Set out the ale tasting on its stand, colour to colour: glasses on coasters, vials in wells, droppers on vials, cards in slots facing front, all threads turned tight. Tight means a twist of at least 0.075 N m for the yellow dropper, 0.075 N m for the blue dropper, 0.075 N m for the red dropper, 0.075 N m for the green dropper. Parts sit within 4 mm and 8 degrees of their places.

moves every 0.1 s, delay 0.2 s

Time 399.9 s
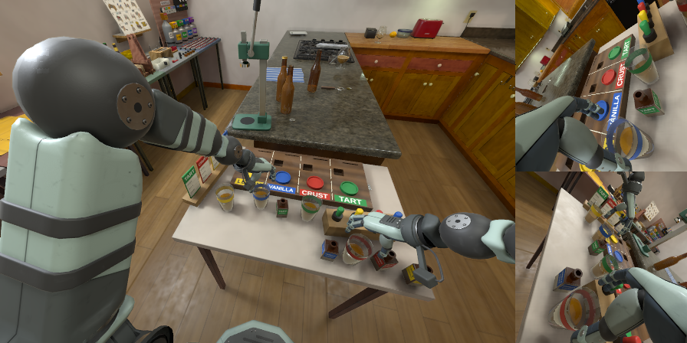C546 R567613302499600501440499580073t512496604i520582605m505582605r491534555e621547227 L503613349499600500420499440072t513503604i520418605m506418605r491466555e463517290

L497522499t500495500i500505500m500506500
L498518500t500491500i500508500m500509500
L499511499t500490500i500510500m500505500
Lt500495500i500504500m500505500
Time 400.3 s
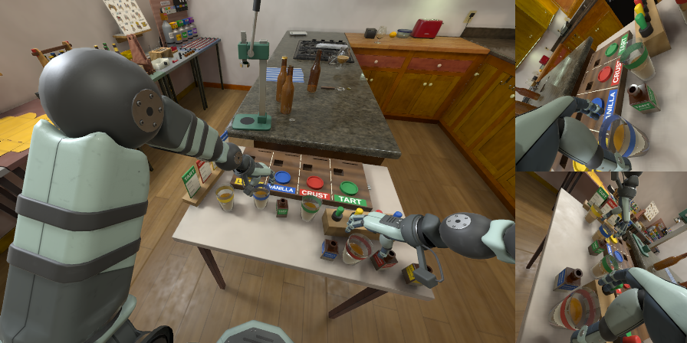C546 R567613302499600501440499580073t512496604i520582605m505582605r491534555e621547227 L502620349499600500420499440066t513500605i520421605m505421605r491466555e464521294

Lt500496500i500504500m500505500
Lt500495500i500502500m500503500
Lt500488500i500506500m500505500r500500498
Lt501482499i499508500m500507499
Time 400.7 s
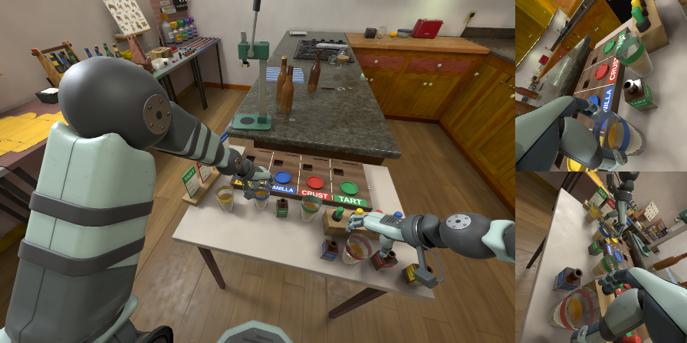C546 R567613302499600501440499580073t512496604i520582605m505582605r491534555e621547227 L502622349499600500420499440055t513495605i520427605m505427605r491466555e464521295

Lr500500498
Lt501482498i499509500m500509499r500500498
L499499500r500500498
L498499500r500500498
